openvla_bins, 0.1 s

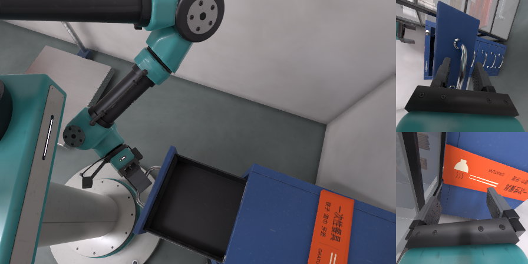R 284 326 399, 1 36 93, -10 -93 36, 94. L -152 144 629, 62 78 6, -35 21 91, 46. Camera 1189, -1 -36 -93

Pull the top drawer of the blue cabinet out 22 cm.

128 128 128 128 128 128 255 126 126 128 128 128 128 125
